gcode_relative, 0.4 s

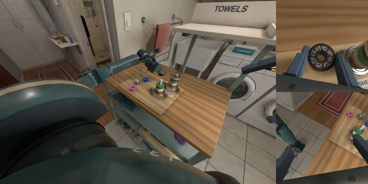R 380 -44 306, -26 74 -62, 77 55 34, 110. L 636 320 98, 68 -28 -68, -38 -92 0, 47. Base. Camera 91 56 438, 55 49 -68, 67 -74 0

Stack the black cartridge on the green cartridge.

T2 G91 G1 X-23.6 Y-12.9 Z38.8 A0.0 B-0.2 C4.5 S41.3
